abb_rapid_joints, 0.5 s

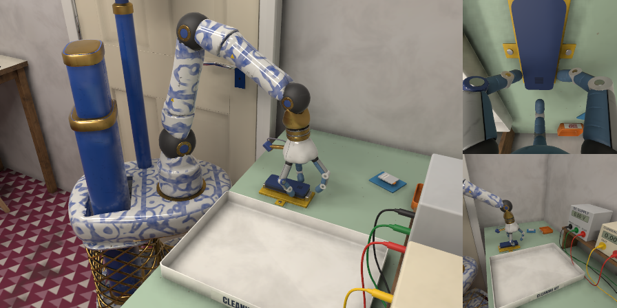R joints -19 8 -61 114 9 53 -68, 381 -250 39, 13 -11 -98, 92 39 8, 64, tips 0 -40 142, 34 20 142, -35 20 142. Torso joints 292. Base. Camera 53 -1119 698, 13 84 -52, 99 -16 -1
MoveAbsJ [-19.1,7.7,-61.0,113.8,8.8,52.6,-68.3], vmax, fine, tool0;
g_MoveTo 63.9;
Set_thumb [0.0,-40.1,142.1];
Set_index [34.3,19.9,141.6];
Set_middle [-34.8,20.1,141.6];
Set_torso [291.7];
Set_base [0.0,0.0,0.0];

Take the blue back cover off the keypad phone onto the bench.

MoveAbsJ [-18.9,7.9,-60.8,114.0,9.0,52.3,-68.5], vmax, fine, tool0;
g_MoveTo 39.0;
Set_thumb [0.0,-28.1,133.1];
Set_index [23.2,13.2,132.6];
Set_middle [-22.8,13.5,132.7];
Set_base [0.1,0.2,0.0];
